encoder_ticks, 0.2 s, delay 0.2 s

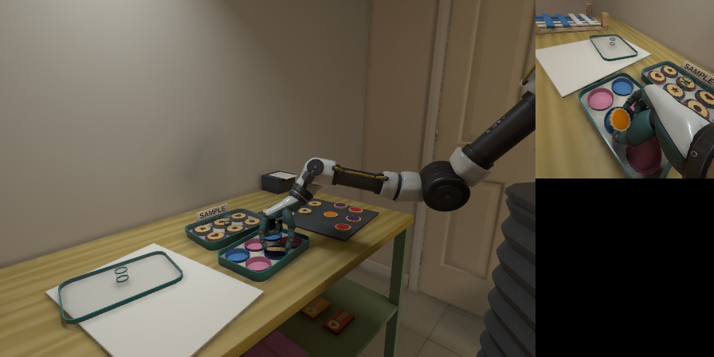R joints 26 18 73 45 -65 -1, 582 -270 34, -1 47 -88, 100 2 0, 31, tips 15 15 125, 16 77 126, 6 44 66, -10 41 59, -22 40 53. Torso joints 430. Base. Camera 480 440 411, 16 -95 -26, -99 -16 -3
2348,2254,2883,2565,1306,2038,31,15,15,125,16,77,126,6,44,66,-10,41,59,-22,40,53,430,0,0,2048

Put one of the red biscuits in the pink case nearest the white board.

2348,2254,2883,2565,1306,2038,41,15,9,125,15,84,126,6,44,72,-9,39,62,-22,40,56,430,0,0,2048
